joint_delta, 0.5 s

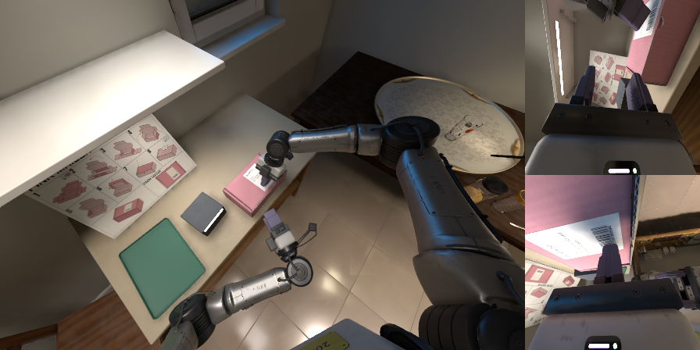R joints 79 39 -104 94 104 -61 -73, 498 -150 879, -20 35 -92, -87 -49 0, 0. L joints 22 -1 -86 103 -70 -98 -14, 353 -105 923, 99 11 0, 0 0 -100, 50. Torso joints 360. Base. Head -22 61. Camera 220 -25 1490, 44 -18 -88, -37 -93 0

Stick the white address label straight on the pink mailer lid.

R498494484490505515490501 L500500500501500499499500 B500500500
